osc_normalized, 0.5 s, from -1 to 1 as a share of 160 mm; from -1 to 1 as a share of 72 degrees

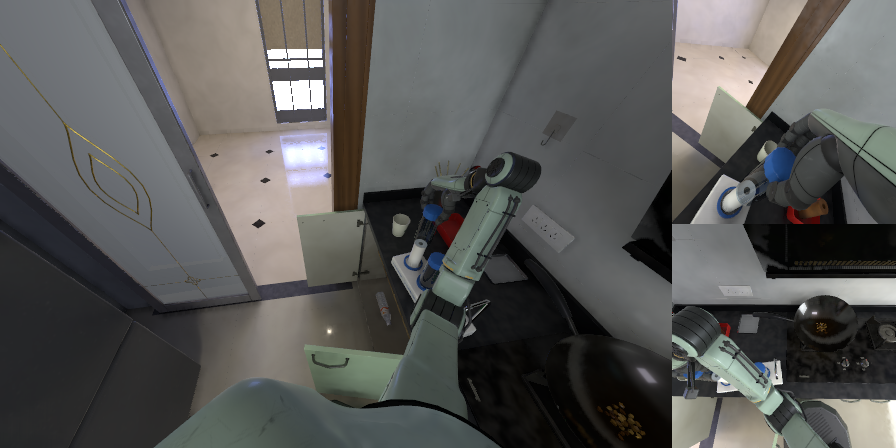R 664 258 307, 4 7 -100, 48 87 8, 50, tips 20 21 149, 31 90 150, 8 91 150, -14 51 68. Base. Camera 85 62 766, 48 54 -69, 75 -66 0

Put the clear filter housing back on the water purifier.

[0.003, 0.002, -0.065, 0.000, 0.000, 0.000, 0.40, 0.000, 0.000, 0.000, 0.000, 0.000, 0.000, 0.000, 0.000, 0.000, 0.000, 0.000, 0.000, 0.000, 0.000, 0.000]
